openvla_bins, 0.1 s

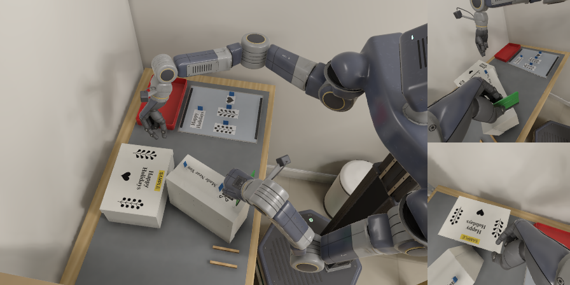R -180 -23 1173, 33 85 41, -86 9 51, 8, tips 15 30 124, 15 64 125, 6 44 74, -10 40 66, -21 39 59. L 91 126 1028, 23 33 92, 78 49 -38, 1, tips 16 -38 124, 21 -54 126, 5 -55 125, -12 -53 120, -29 -51 109. Base. Camera 1209, 1 -55 -84

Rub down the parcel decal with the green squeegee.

131 130 127 130 129 132 22 128 128 128 128 128 128 128 128 128 128 128 128 128 128 128 124 132 126 129 123 129 0 128 128 128 128 128 128 128 128 128 128 128 128 129 129 128 128 128 128
